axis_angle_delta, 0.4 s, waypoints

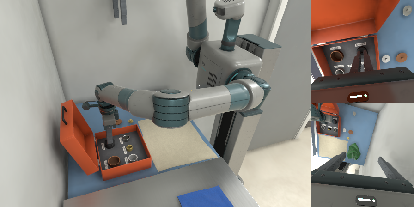R 503 -278 514, 0 0 -100, 9 -100 0, 128. L 651 66 59, 5 0 -100, 0 -100 0, 11. Base. Camera 673 789 749, -26 -78 -57, -95 31 2

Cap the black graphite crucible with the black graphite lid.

right position: 0.0 0.0 0.0
left position: 0.0 0.0 -0.6; gripper: 0.9
base: 0.0 0.0 0.0
